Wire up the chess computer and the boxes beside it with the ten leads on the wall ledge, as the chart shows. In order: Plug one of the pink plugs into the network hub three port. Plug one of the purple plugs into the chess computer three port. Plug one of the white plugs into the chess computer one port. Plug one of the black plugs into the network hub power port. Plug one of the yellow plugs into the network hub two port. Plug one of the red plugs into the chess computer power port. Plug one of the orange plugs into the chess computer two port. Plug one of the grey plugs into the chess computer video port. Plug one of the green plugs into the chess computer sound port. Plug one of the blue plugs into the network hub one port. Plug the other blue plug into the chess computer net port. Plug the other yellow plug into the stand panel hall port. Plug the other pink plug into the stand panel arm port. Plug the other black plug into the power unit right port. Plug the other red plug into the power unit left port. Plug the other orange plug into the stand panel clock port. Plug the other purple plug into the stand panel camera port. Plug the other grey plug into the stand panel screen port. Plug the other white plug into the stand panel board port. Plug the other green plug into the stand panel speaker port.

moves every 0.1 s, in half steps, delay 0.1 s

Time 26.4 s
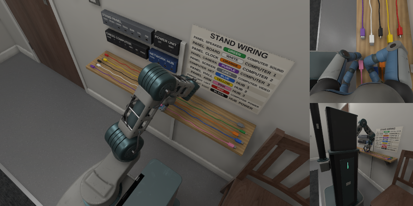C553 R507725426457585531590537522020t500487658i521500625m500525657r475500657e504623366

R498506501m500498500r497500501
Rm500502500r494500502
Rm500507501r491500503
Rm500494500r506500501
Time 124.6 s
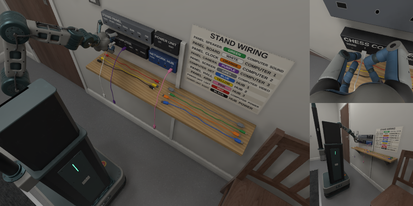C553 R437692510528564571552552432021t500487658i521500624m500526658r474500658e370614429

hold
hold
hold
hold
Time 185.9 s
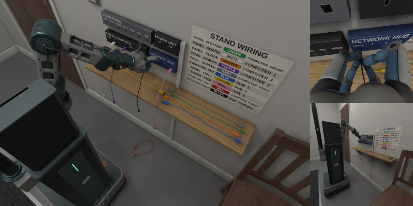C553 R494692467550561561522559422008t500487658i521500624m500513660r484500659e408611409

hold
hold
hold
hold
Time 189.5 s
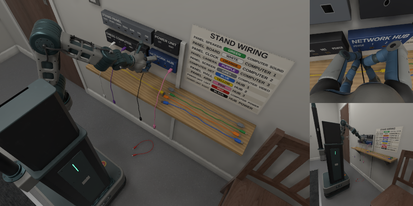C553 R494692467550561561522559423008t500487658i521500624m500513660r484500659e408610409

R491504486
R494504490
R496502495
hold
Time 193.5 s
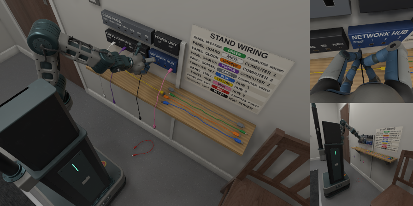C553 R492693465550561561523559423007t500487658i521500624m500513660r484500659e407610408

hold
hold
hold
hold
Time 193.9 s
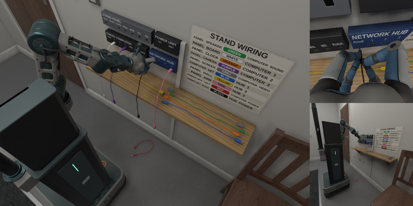C553 R492693465550561561523559423007t500487658i521500624m500513660r484500659e407610408

hold
hold
hold
hold
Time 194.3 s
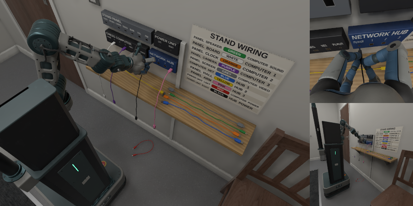C553 R492693465550561561523559423007t500487658i521500624m500513660r484500659e407610408

hold
hold
hold
hold
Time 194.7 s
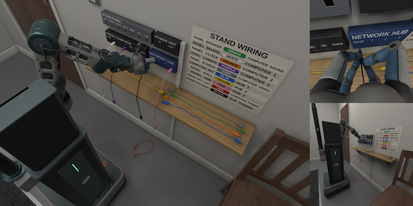C553 R492693465550561561523559423007t500487658i521500624m500513660r484500659e407610408

R501500502497500500500
R502498506493500498500
R503498510492500496500
R505498512493500498500
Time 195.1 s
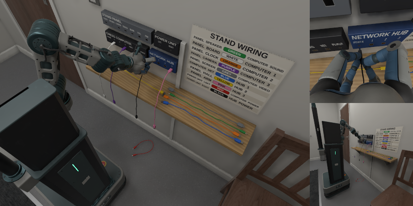C553 R492693466551562560523557421007t500487658i521500624m500513660r484500659e406610410

R506500510494500499500
R506500508
R505500506
R506498508
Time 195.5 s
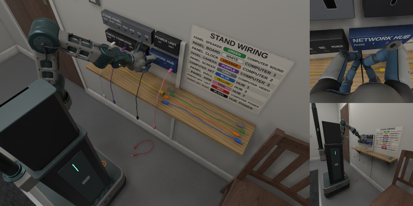C553 R493693467551564558524554419007t500487658i521500624m500513660r484500659e406610411

R505498509
hold
R502500506
R502500506
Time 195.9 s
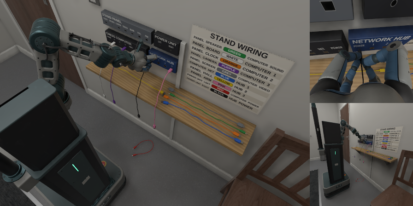C553 R494693468551564557523554419008t500487658i521500624m500513660r484500659e407610411

hold
hold
hold
R504498507
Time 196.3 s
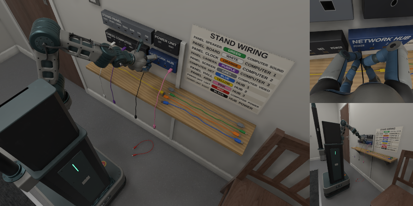C553 R494693468551564557523554419008t500487658i521500624m500513660r484500659e407610411

R505498509
R506500513
R507500515
R508498516
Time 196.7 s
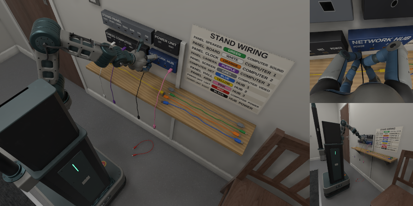C553 R494693469551564557523554419007t500487658i521500624m500513660r483500660e407611412

R510496518
R511496519
hold
hold
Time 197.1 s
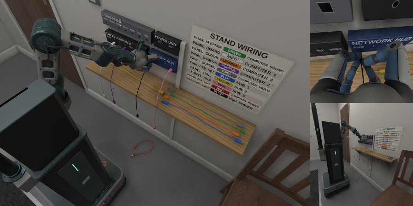C553 R495693469551565557523553419008t500487658i521500624m500514660r482500660e408611412

Rm500491496r510500496
R499500506
R498500501
R496500498
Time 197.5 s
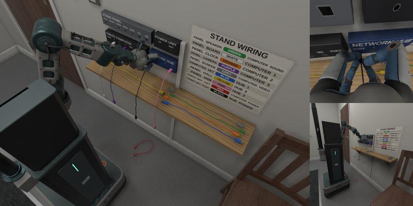C553 R495693470551564557523554419009t500487658i521500624m500515660r480500661e408611412

R496500498
hold
R499500498
Rm500493497
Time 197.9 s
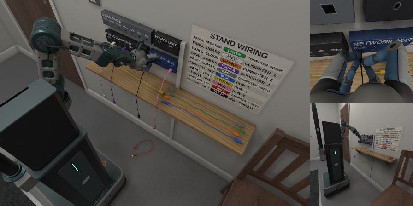C553 R495693470551564558524554419008t500487658i521500624m500513660r482500660e407611412

hold
hold
hold
hold
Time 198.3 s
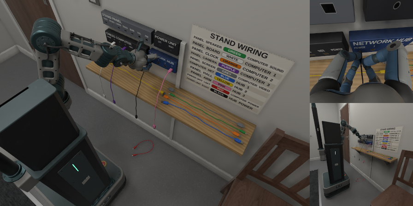C553 R495693469551564558524554419007t500487658i521500624m500513660r482500660e407611412

hold
hold
hold
hold
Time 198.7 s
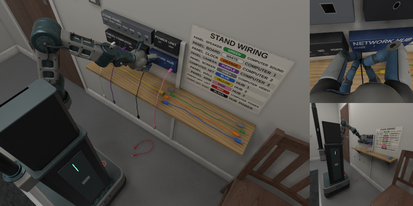C553 R495693469551564558524554419007t500487658i521500624m500513660r482500660e407611412

hold
hold
hold
hold
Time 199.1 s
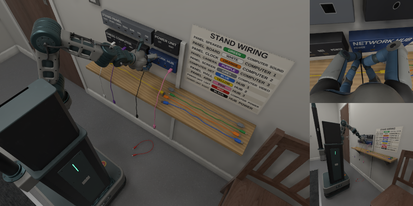C553 R495693469551564558524554419007t500487658i521500624m500513660r482500660e407611412

hold
hold
hold
hold
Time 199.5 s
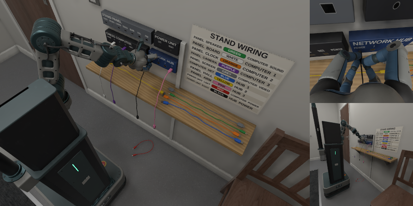C553 R495693469551564558524554419007t500487658i521500624m500513660r482500660e407611412

hold
hold
hold
hold
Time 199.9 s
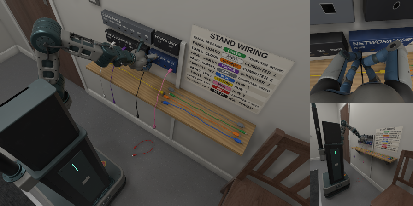C553 R495693469551564558524554419007t500487658i521500624m500513660r482500660e407611412

hold
hold
hold
hold
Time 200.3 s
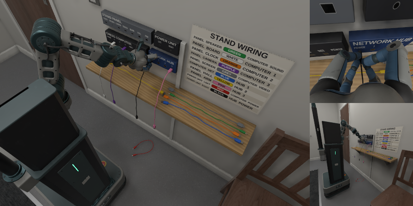C553 R495693469551564558524554419007t500487658i521500624m500513660r482500660e407611412

hold
hold
hold
hold
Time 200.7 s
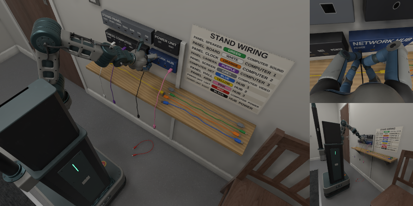C553 R495693469551564558524554419007t500487658i521500624m500513660r482500660e407611412

hold
hold
hold
hold
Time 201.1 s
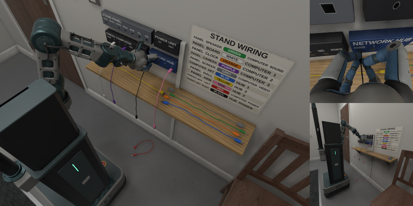C553 R495693469551564558524554419007t500487658i521500624m500513660r482500660e407611412

hold
hold
hold
hold
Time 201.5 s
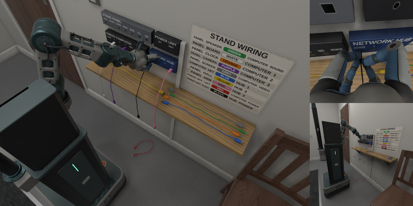C553 R495693469551564558524554419007t500487658i521500624m500513660r482500660e407611412

hold
hold
hold
hold
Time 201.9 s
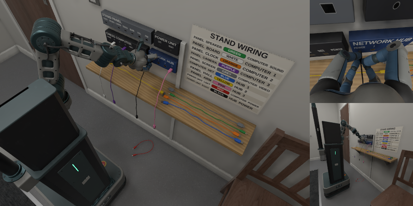C553 R495693469551564558524554419007t500487658i521500624m500513660r482500660e407611412

hold
hold
hold
hold
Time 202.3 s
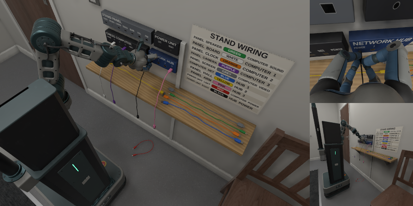C553 R495693469551564558524554419007t500487658i521500624m500513660r482500660e407611412

hold
hold
hold
hold
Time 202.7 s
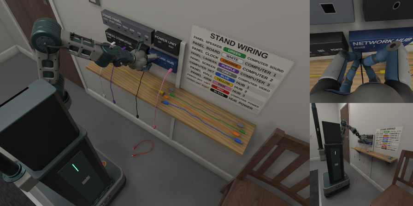C553 R495693469551564558524554419007t500487658i521500624m500513660r482500660e407611412

hold
hold
hold
hold
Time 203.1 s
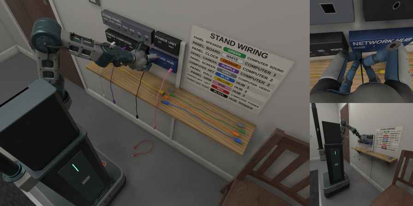C553 R495693469551564558524554419007t500487658i521500624m500513660r482500660e407611412

hold
hold
hold
hold
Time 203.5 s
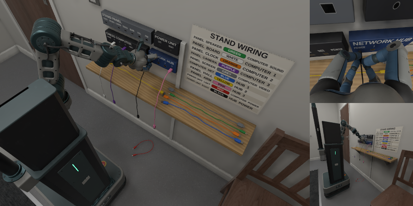C553 R495693469551564558524554419007t500487658i521500624m500513660r482500660e407611412

hold
hold
hold
Rm500491495r514500493
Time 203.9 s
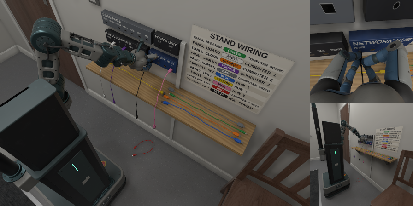C553 R495693469551564558524554419007t500487658i521500624m500513660r482500660e407611412

Rm500489494
hold
Rt500500499r513500494
hold
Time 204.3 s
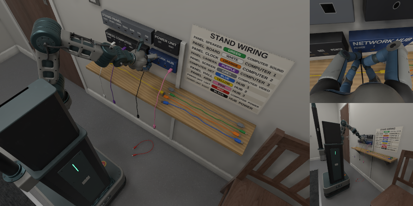C553 R495693469551564558524554419007t500486658i521500624m500512659r483500659e407611412

Rt500499498
Rt500500499
hold
hold
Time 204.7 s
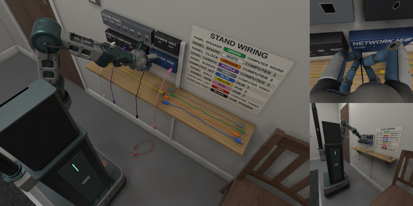C553 R495693469551564558524554419007t500486656i521500624m500512659r483500659e407611412

R501498502
R504498505
R505500509
R507500512
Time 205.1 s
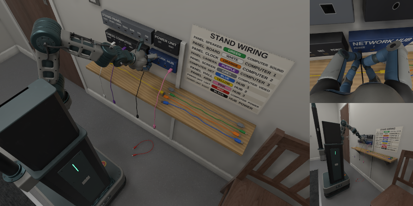C553 R495693469551564558523554419007t500486656i521500624m500512659r483500659e407611412

R507498515
R508498516
R510500518t500500501
R513500518
